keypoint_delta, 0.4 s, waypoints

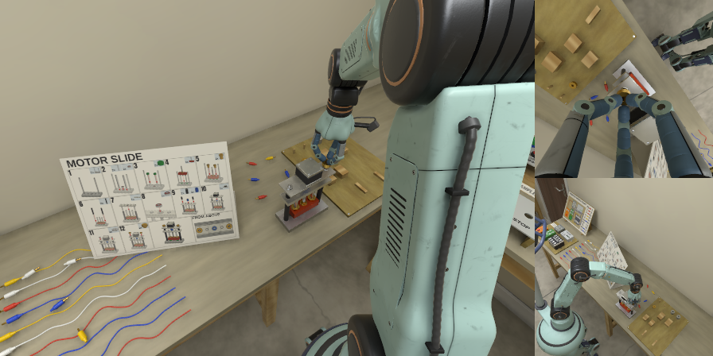R 170 487 517, 1 100 -1, -62 0 -78, 8, tips 0 -11 147, 10 6 147, -10 6 147. Base. Camera 696, 0 74 67, 100 0 0

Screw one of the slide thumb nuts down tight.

R501515501493499508503499492t500499500i500500500m500500501 B500500500
